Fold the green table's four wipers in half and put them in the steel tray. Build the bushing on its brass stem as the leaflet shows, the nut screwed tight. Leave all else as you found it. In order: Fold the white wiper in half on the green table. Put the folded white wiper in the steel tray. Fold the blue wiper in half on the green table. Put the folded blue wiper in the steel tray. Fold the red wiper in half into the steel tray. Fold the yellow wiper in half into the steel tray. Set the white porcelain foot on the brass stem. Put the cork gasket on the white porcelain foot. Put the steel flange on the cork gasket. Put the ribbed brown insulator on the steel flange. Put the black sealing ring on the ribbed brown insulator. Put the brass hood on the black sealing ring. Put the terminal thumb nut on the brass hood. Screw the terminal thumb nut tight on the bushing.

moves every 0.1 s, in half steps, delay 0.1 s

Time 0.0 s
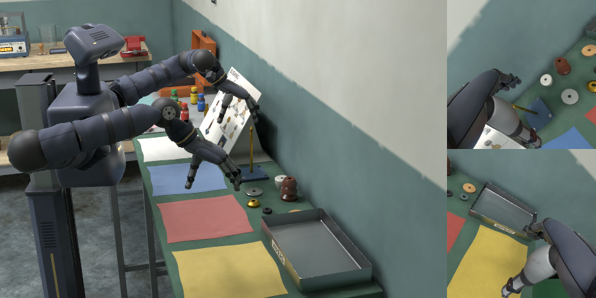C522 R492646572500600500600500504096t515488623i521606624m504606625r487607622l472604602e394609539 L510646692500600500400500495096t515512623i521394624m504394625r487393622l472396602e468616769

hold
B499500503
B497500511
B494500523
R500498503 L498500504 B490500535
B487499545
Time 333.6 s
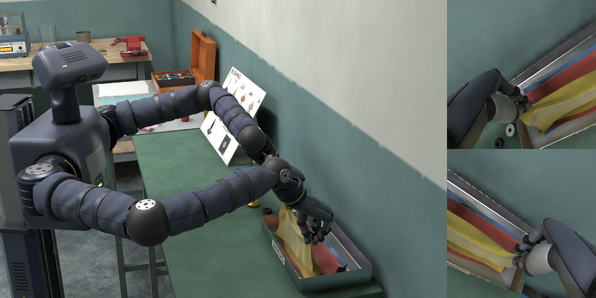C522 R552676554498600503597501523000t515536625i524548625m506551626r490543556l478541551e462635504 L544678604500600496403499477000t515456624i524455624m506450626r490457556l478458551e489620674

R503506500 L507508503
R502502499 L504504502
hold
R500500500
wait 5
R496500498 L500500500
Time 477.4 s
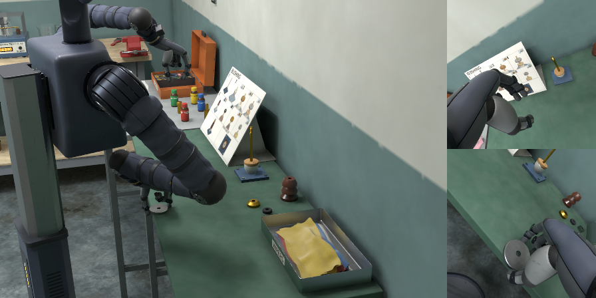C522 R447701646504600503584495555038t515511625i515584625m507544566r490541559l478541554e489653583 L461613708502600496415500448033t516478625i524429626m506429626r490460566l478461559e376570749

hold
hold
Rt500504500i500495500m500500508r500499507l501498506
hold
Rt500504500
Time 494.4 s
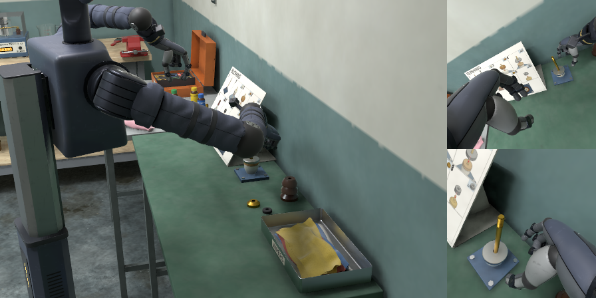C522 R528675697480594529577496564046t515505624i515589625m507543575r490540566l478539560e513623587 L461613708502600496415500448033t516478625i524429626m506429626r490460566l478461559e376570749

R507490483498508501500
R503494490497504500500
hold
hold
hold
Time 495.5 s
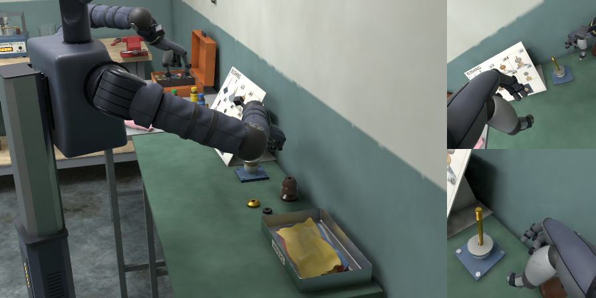C522 R533673688482595527581499558042t515507624i515585625m506543574r491540566l479539560e515622580 L461613708502600496415500448033t516478625i524429626m506429626r490460566l478461559e376570749

R530500452496508498500
R528502453494508499500
R529500455494508499500
R530502456497508500500
R530508456497508500500
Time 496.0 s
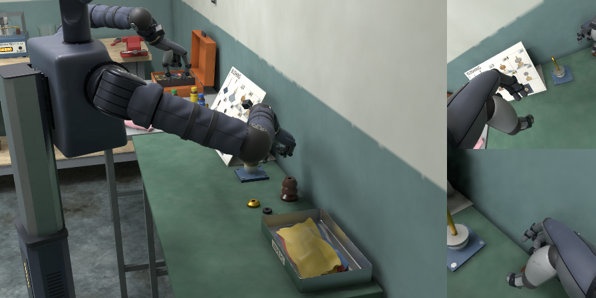C522 R541673675485596524585500552042t515507624i515586625m506543574r490540567l479539560e516619570 L461613708502600496415500448033t516478625i524429626m506429626r490460566l478461559e376570749

R531514458496510498500
R530518463496510498500
R527522469496508498500
R520520476497506500500
R514516482499504498500
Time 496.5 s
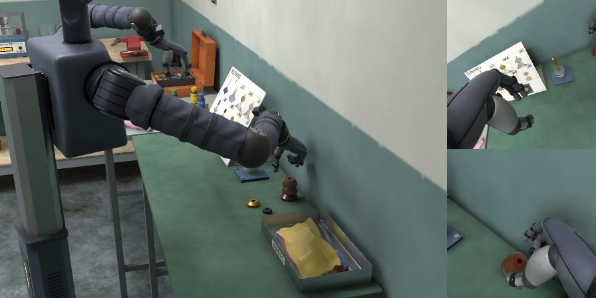C522 R549677665488597522589500545042t515507624i515586625m506543574r490540567l479539560e516620564 L461613708502600496415500448033t516478625i524429626m506429626r490460566l478461559e376570749

hold
R503502498
Re504492502
hold
hold
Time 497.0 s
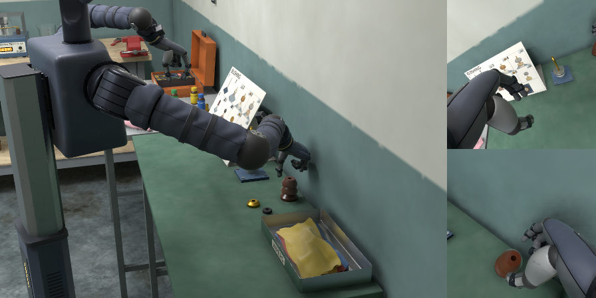C522 R551680663489597522590500543042t515507624i515586625m506543574r490540567l479539560e515620563 L461613708502600496415500448033t516478625i524429626m506429626r490460566l478461559e376570749

hold
R497504500
R497508500
R500512500
R501512502500502500500
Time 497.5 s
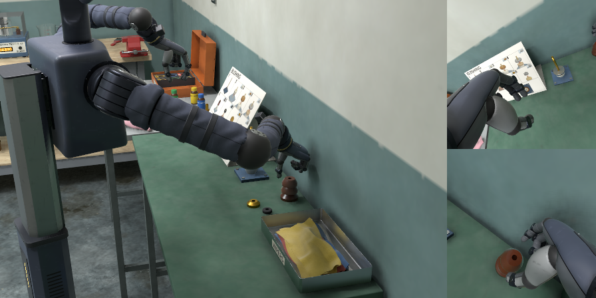C522 R551681663489597522590500543042t515507624i515586625m506543574r490540567l479539560e515620563 L461613708502600496415500448033t516478625i524429626m506429626r490460566l478461559e376570749

R500512500
R500510500
R499510498
R497512500
R500512500
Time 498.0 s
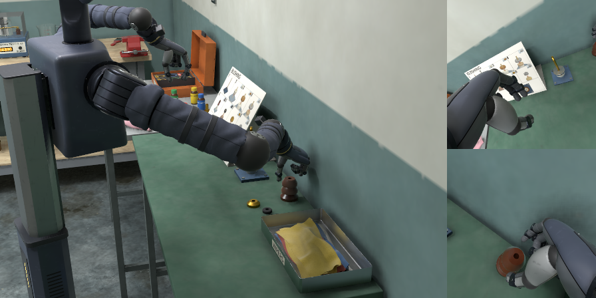C522 R551684663490597522590500543042t515507624i515586625m506543574r490540567l479539560e515622564 L461613708502600496415500448033t516478625i524429626m506429626r490460566l478461559e376570749

R500512500
R500512500
R500512500
R500510500
R500510500
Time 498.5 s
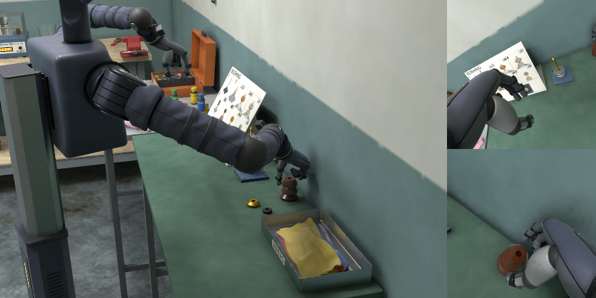C522 R551687663490597522591500543042t515507624i515586625m506543574r490540567l479539560e514623564 L461613708502600496415500448033t516478625i524429626m506429626r490460566l478461559e376570749

R498512501
R497512500498500501500
hold
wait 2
Rt500505500i500494500
hold
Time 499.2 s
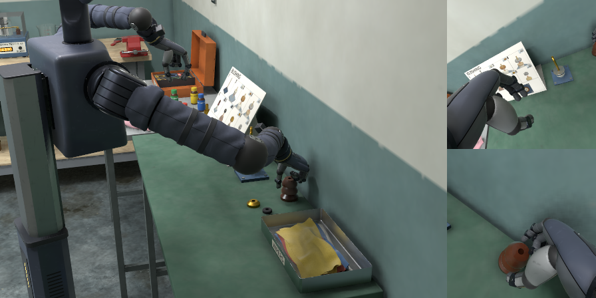C522 R550689663489597521591501543042t515507624i515586625m506543574r490540567l479539560e514624565 L461613708502600496415500448033t516478625i524429626m506429626r490460566l478461559e376570749

Rt500505500i500494500
Rt500504500i500495500
Rt500503500i500495500
Rt500503500i500495500
R500500500t500504500i500501500
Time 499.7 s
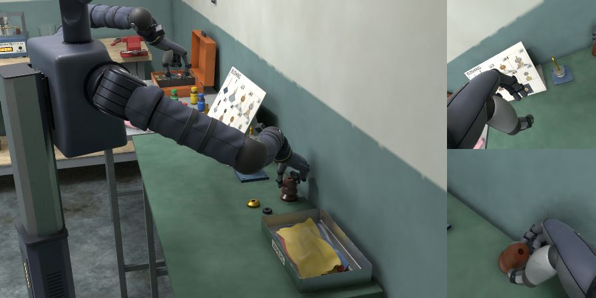C522 R550689663489597522591501542032t515514624i515579625m506543574r490540567l479539560e514624565 L461613708502600496415500448033t516478625i524429626m506429626r490460566l478461559e376570749

Rt500504500
Rt500504500
Ri500495500r500500499
Rt501510499i501487499m501500497r500500497l500501498
Rt501518497i502480497l500500497
Rt501520496i502480496m501500497r500500497l501500497
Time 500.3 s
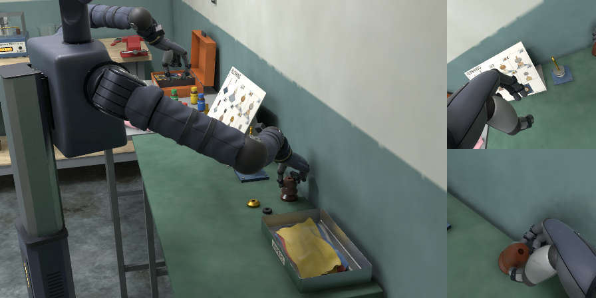C522 R550689663489597522591501542029t515517624i515578625m506543574r490540566l479539559e514624565 L461613708502600496415500448033t516478625i524429626m506429626r490460566l478461559e376570749

Rt502521496i503479496m500500497r500500497l501500497
Rt502521496m500500497r500500497
Rm500500497r500500497l500500498
Ri502479496m500500497r500500497l500500498
R498500501500502500500
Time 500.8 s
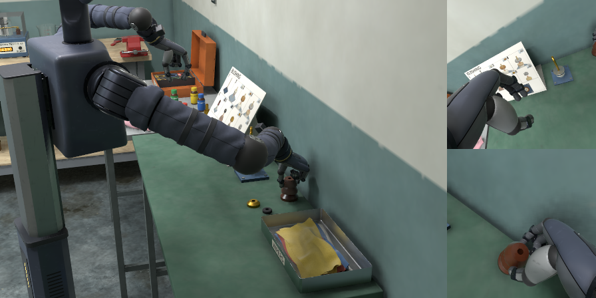C522 R550689663489597522591501542027t515518624i516576625m507543569r490540561l479539555e514624565 L461613708502600496415500448033t516478625i524429626m506429626r490460566l478461559e376570749

R498496501497506500500m500500497r500501497l500501498
R500494503493510497500
R501490504490514497500m500500497l500501498
R499486506489518495500m500501498r499501499
R497484507488522497500
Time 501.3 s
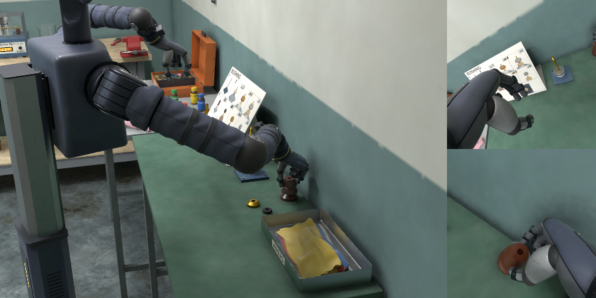C522 R551689663492598518593501536027t515518624i516576626m507543565r491541558l479540552e514625567 L461613708502600496415500448033t516478625i524429626m506429626r490460566l478461559e376570749

R498484504485524496500
R498480504485524496500m500501499r500501499l500501499
R499482506487522495500
R499486506488520497500e502490540
R498490504488518497500
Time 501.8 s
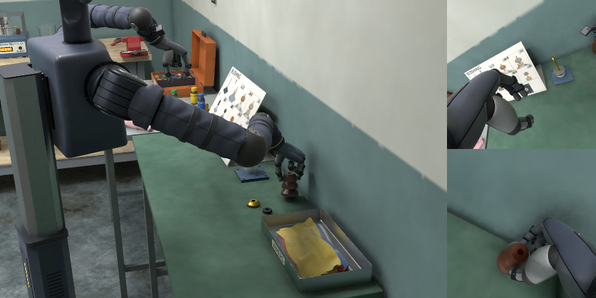C522 R550685664498600507599501515028t515518624i516576626m507545563r490542556l478541551e514624577 L461613708502600496415500448033t516478625i524429626m506429626r490460566l478461559e376570749

R500490503490514497500
R498492501494508499500
R500494500497504500500
hold
Rt503522495r500501500
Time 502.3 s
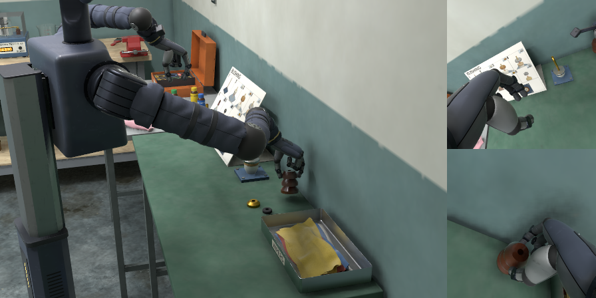C522 R550683664500600500600500504028t515518624i516576626m507545563r490542556l478541551e514623583 L461613708502600496415500448033t516478625i524429626m506429626r490460566l478461559e376570749

hold
R500494500502498499500
R499486498503494500500
R499478498506492501500
R497468500507488500500
